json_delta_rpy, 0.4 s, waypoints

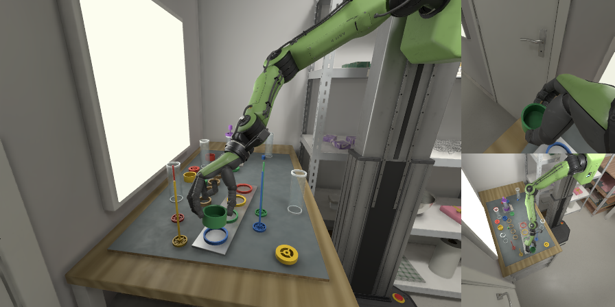R 375 -604 141, 49 11 -87, 35 -93 8, 48, tips 15 14 124, 24 77 125, 6 77 125, -10 43 56. Base. Camera 766 -510 412, -94 -14 -32, -15 99 0

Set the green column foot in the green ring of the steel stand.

{"arm": {"position": {"x": -129.9, "y": 0.1, "z": -51.0}, "rotation": {"roll": 4.2, "pitch": 2.8, "yaw": 20.3}, "grip": 0.35, "thumb": {"thumb_x": 1.4, "thumb_y": 18.2, "thumb_z": -3.0}, "index": {"index_x": -1.0, "index_y": -9.5, "index_z": -1.6}, "middle": {"middle_x": -0.1, "middle_y": -9.1, "middle_z": -2.0}, "ring": {"ring_x": 0.0, "ring_y": -0.4, "ring_z": 0.3}}}
